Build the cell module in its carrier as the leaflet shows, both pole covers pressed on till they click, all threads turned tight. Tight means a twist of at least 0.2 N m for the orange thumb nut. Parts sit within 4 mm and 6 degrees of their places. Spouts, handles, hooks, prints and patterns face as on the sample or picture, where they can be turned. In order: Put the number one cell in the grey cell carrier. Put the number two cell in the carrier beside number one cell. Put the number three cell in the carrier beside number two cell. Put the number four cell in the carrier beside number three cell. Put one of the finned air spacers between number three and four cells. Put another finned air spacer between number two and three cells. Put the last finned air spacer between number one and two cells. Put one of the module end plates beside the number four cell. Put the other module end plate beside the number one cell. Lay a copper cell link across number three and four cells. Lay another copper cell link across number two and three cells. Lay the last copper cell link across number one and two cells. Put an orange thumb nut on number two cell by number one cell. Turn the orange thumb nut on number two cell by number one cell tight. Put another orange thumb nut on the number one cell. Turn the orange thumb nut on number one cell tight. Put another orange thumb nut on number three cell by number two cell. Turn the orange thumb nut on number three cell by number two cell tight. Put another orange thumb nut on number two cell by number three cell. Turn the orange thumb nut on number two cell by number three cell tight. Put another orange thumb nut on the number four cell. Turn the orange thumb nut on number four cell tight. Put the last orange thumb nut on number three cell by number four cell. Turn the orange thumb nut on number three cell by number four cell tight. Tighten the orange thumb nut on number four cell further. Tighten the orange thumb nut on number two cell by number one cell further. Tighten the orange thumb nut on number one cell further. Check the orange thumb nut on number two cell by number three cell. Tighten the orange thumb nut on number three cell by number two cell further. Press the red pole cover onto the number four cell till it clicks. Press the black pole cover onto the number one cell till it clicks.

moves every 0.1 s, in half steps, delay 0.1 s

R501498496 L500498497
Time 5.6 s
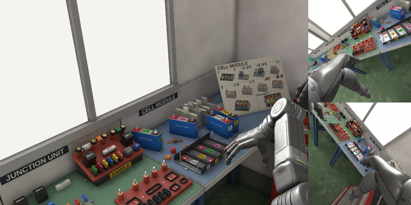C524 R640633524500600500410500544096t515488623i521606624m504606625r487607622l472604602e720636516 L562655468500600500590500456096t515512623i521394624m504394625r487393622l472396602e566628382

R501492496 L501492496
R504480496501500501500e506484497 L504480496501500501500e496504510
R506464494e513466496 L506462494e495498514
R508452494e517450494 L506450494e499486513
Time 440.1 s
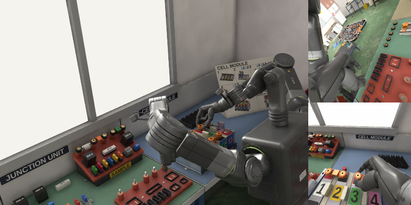C524 R540683584451580467444500583010t515529624i515564625m506545562r490543556l478542551e643631622 L495677502500600500485500599020t515478624i515429626m507457574r490460566l478461559e499615453

R503498494500540500500e445468480
R503498494500538500500
R503496494500524500500
R501494496499510499500
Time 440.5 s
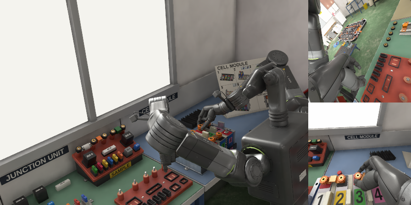C524 R540683584443580481467499595011t515529624i515564625m506545562r490543556l478542551e634626618 L495677502500600500485500599020t515478624i515429626m507457574r490460566l478461559e499615453

hold
hold
hold
Rt502508498i501491497
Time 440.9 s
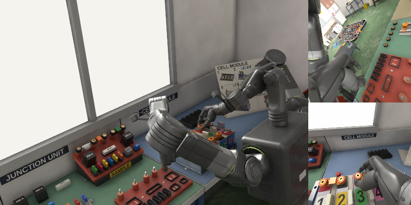C524 R540683584443580483472500596011t514529624i515565625m506545562r490543556l478542551e632624618 L495677502500600500485500599020t515478624i515429626m507457574r490460566l478461559e499615453

Rt501503499i501497499
Rt500499500i500501500
Rt500498500
Rt501498500i500501500
Rt500497500i500501500
Rt500496500i500503500
Rt500497500
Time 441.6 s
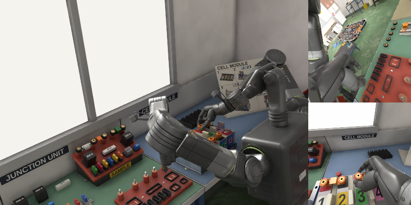C524 R540683584443580483472500596015t515526624i515567626m506545562r490543556l478542551e632624618 L495677502500600500485500599020t515478624i515429626m507457574r490460566l478461559e499615453

Rm500499502r500499502l500500501
Rm500499506r500498504l501498503
R503498500501500499500r500496505l501497504
R500494500504500487500m500500506r500498506l500499504
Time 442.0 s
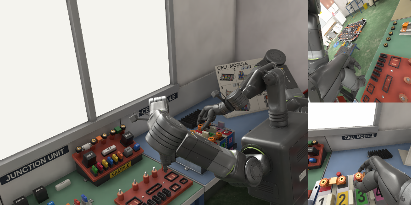C524 R540683584443580483472500596018t515524624i515570626m506544565r490542558l478541552e632624618 L495677502500600500485500599020t515478624i515429626m507457574r490460566l478461559e499615453

R497490500507500474500m500500502r500500504l500500503
R494486497511500467500m500500502r500501503e467458465
R496488496512500465500m500500502r500500502l501500502
R497488497511500464500m500501503r500500502
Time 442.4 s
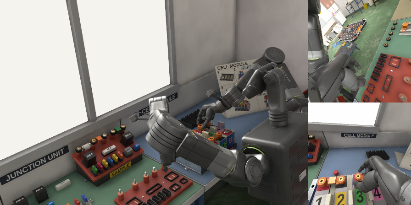C524 R540682584455588487472500596018t515524624i515570626m507543570r490541564l478540557e628620614 L495677502500600500485500599020t515478624i515429626m507457574r490460566l478461559e499615453

R497488497511500464500m500500502l500500502
R496488499511500464500m500500502
R496488499511500467500m500500502r500500501
R496490499510500466500
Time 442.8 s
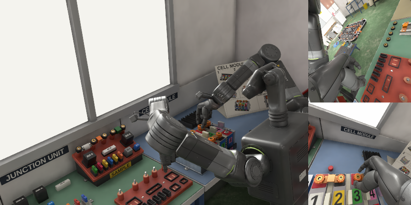C524 R540680584479598494472500596018t515524624i515570626m507543572r490541565l478540559e620614607 L494677502500600500485500599020t515478624i515429626m507457574r490460566l478461559e499615453

R497490497510500468500
R500494497506500478500
R503496500
hold
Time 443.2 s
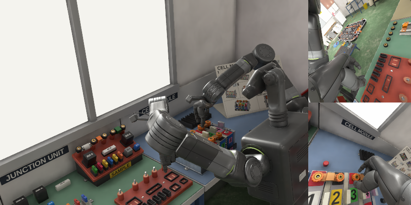C524 R539679583500600500472500596018t515524624i515570626m507544574r490540566l478540559e612612601 L494677501500600500485500599020t515478624i515429626m507457574r490460566l478461559e499615453

hold
hold
hold
R501498499500458500500t500503500i500496500e531506522
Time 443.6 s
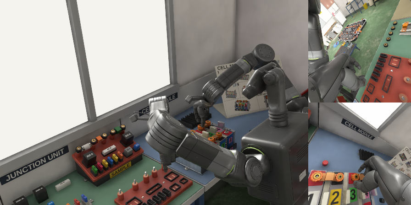C524 R540679584500600500472500596018t515524624i515570626m507544574r490540566l478540559e612612602 L495677502500600500485500599020t515478624i515429626m507457574r490460566l478461559e499615453

R503498500500416500500t500508500i500491500
R506498503499392501500t500504500i500495500
R506498503499392501500t501506499i501494498m500500499r500500499e577558570
R501498501500392503500t500501500i500497500m499500500r499500500
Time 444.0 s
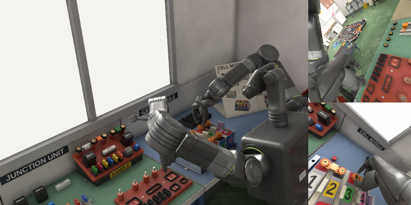C524 R539679583501600500433501574010t515529624i515564626m507544574r490540566l478540559e621617610 L495677501500600500485500599020t515478624i515429626m507457574r490460566l478461559e499615453

R501496499500392503500t500503500i500496500
R501498499499394501500t500503501m500500501
R501496501499398501500t500504500e518588543
R501498501499400501500t500502499i500497499e489604539 Le500502500
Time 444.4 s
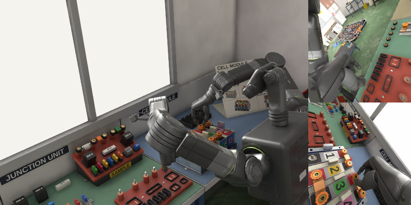C524 R540679583501600500400501509004t515532624i516559625m506544574r490540566l478540559e632631621 L495677502500600500485500599020t515478624i515429626m507457574r490460566l478461559e499615453

R501500501500398503500t500501500i500501500
R503500500501396501500t500503499i500498499r501500500
R501498499501394501500t501508498i501494498m500500498r501500498l501500499
R501498499500390500500t501512496i502489496m500500497r500500497l501500497
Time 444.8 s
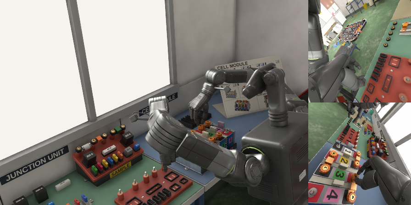C524 R539679584500600500418500443001t515535624i516558625m506544574r490540566l478540559e628648627 L495677502500600500485500599020t515478624i515429626m507457574r490460566l478461559e499616453

R501498499500390500500m500500497r500500497
R501498499500392500500t500505498i501495498m500500497r500500497l501500498e411510471
R501498499500392500500t499497501i499503501m500500497r500500497l501501498e410494462
R503498500501392501500m500500497r500500497l500500498
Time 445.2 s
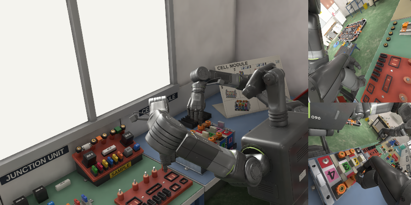C524 R539679584500600499480500402000t516541622i517552623m506544571r490540563l479540556e612655624 L494677502500600500485500599020t515478624i515429626m507457574r490460566l478461559e499615453

R503500500501392501500t500498501m500500497r500501498l500500498e414482449
R503498500500420500500t500502500i500498500l500500499e443474459
R503496500501460499500t501507498i501493498m500500498r499501499
Rt500496502i499504502m500500501r500500501l500500501
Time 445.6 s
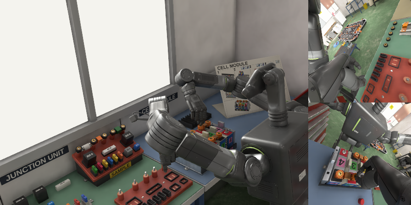C524 R539679583500600499546499411000t515539623i516554624m507544567r490541560l479540554e597652615 L494677502500600500485500599020t515478624i515429626m507457574r490460566l478461559e499615453

Rt500495502m500500507r500499506l500499505
R503500500501502501500
Rt500498500l500499504
Rr500500502
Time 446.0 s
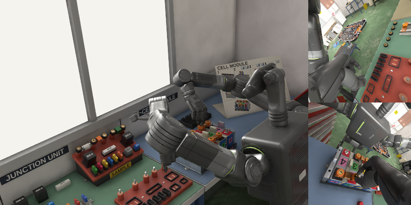C524 R539679584501600499550499413000t515536625i516558626m507544572r490540564l479539558e596651614 L495677502500600500485500599020t515478624i515429626m507457574r490460566l478461559e499615453

R503500500
R504508501
R504514501500514500500
R503512500500554500500e547506529
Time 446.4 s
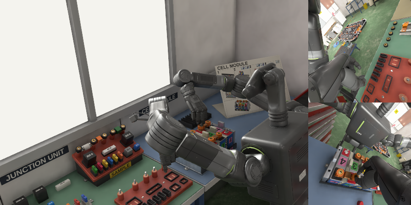C524 R539679583500600500550500413001t515535624i516558626m507544574r490540566l478539560e596651615 L494677502500600500485500599020t515478624i515429626m507457574r490460566l478461559e499615453

R501512501501594501500e580502545
R502512504503618500500e600498550
R502512504501622499500i500503501e609494544
R502512504500622500500t500501500e605484533
